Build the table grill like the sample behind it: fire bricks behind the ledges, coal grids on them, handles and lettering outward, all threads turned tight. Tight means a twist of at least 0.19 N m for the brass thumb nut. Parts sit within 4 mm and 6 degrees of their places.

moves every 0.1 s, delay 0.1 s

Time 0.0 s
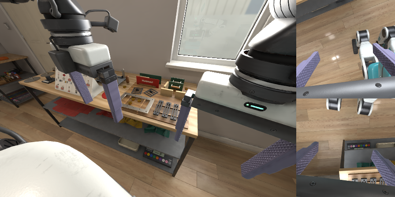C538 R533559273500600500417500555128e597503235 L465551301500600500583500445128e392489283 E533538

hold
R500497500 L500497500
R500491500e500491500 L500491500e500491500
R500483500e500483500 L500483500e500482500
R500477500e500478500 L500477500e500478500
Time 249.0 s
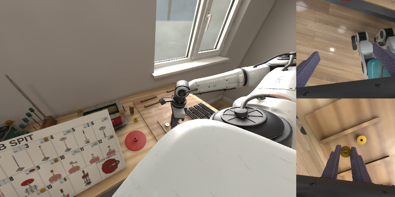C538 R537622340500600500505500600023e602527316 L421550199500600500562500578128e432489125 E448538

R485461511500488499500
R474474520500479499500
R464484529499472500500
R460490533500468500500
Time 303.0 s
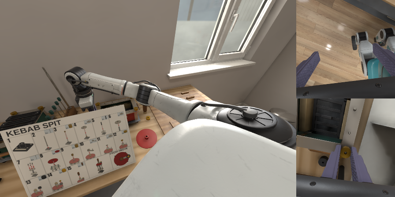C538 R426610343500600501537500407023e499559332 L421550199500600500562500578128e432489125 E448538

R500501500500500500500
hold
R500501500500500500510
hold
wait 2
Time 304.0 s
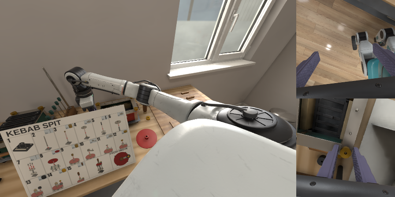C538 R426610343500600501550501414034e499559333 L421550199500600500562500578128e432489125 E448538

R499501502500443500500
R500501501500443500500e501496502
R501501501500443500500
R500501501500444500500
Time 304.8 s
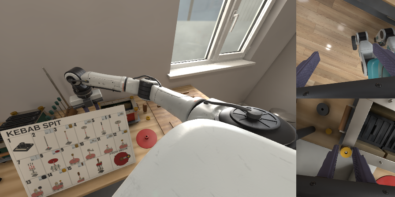C538 R426610343500600500579500561033e500554335 L421550199500600500562500578128e432490125 E448538

R500501500500443500500
R501501499500444499500
R501501499500444499500
R500501500500443500500
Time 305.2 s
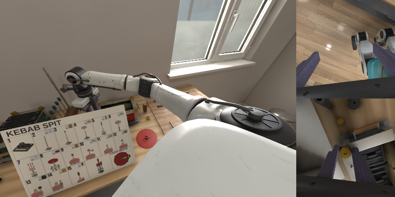C538 R426610343500600500506500600033e501551335 L421550199500600500562500578128e432490125 E448538

R500501500500443500500
R500501500501443500500
R499501502501444500500
R500501501500444499500e499501499
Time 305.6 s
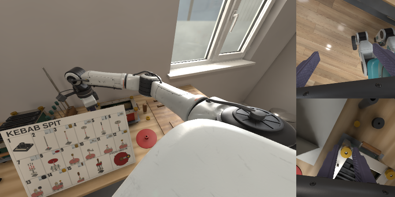C538 R426610343499600501428499569033e501550336 L421550199500600500562500578128e432490125 E448538

R500501501500444500500
R499501500500443500500
R500501501501447500467
R500501501501467500500
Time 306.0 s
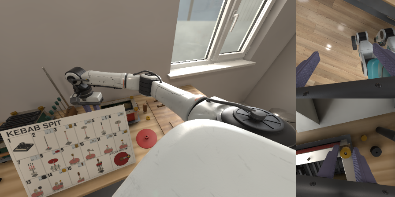C538 R426610343500600500400500491033e501549336 L421550199500600500562500578128e432490125 E448538

hold
R500501501500498500500
hold
hold
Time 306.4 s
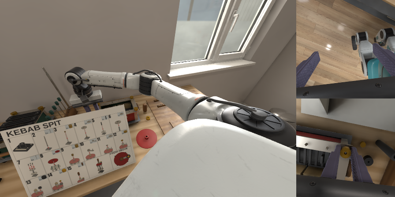C538 R426610343499600500407500463023e501549336 L421551199500600500562500578128e432490125 E448538

R500501500500504500500
R500501500500524500500
R500501500500546500500
R500501500500555500500
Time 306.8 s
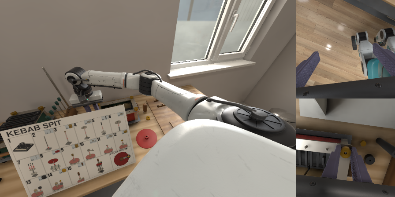C538 R426610343500600501403500477023e501549336 L421551199500600500562500578128e432490125 E448538

R500501500500557500500
R500501500500557501500
R500501500500557501500
R500501500500557501500
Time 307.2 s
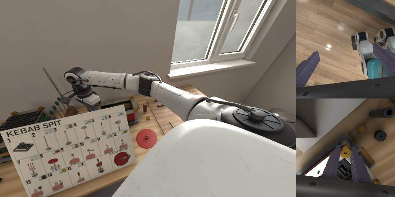C538 R426610343500600501418500557023e501550336 L421551199500600500562500578128e432490125 E448538

R500501500500556501500
R500501500500556501500
R500501500500556501500
R500502500500556501500
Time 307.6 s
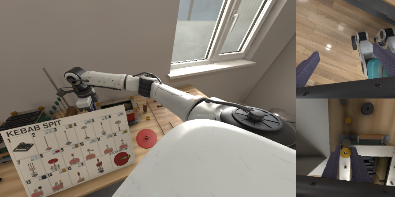C538 R426610343500600501500499600023e501552335 L421551199500600500562500578128e432490125 E448538

R500502500500557500500
R500502500500557500500e499509497
R500502500500556501500
R500502500500556501500
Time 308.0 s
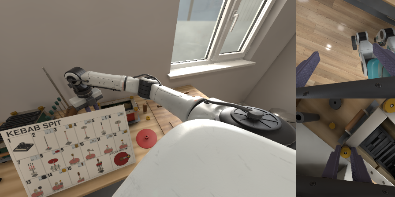C538 R426610343500600501576500565023e500554335 L421550199500600500562500578128e432490125 E448538

R500502500500557500500
R500502500500557500500
R500502500500557501500
R500502500500556501500
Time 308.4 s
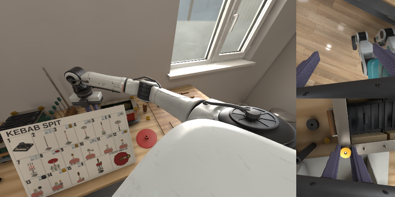C538 R426610343500600501599500485023e500556334 L421550199500600500562500578128e432489125 E448538

R500502500500556501500
R500502500500557501500
R499502500499553501500
R499502500500533500500
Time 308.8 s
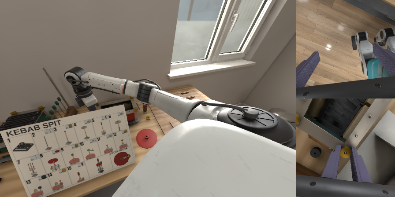C538 R426610343500600501562501422023e499558333 L421550199500600500562500578128e432489125 E448538

R499502500500511500500
hold
hold
R500500500500500500500
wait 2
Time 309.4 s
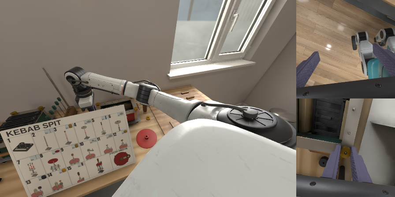C538 R426610343500600501537501407023e499559332 L421550199500600500562500578128e432489125 E448538

hold
R499500500500500500510
hold
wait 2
R500500500500490500500
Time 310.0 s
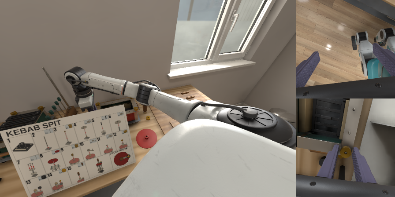C538 R426610343500600501537501407033e499559332 L421550199500600500562500578128e432489125 E448538

R500501500500469500500
R500502500500451500500
R500502501500444500500
R501502502501444500500
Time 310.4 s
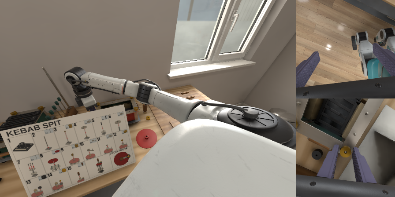C538 R426610343500600500571500430033e499557333 L421550199500600500562500578128e432489125 E448538

R501502502501444500500
R501502501500443499500
R500502502500443499500
R500502502500444500500
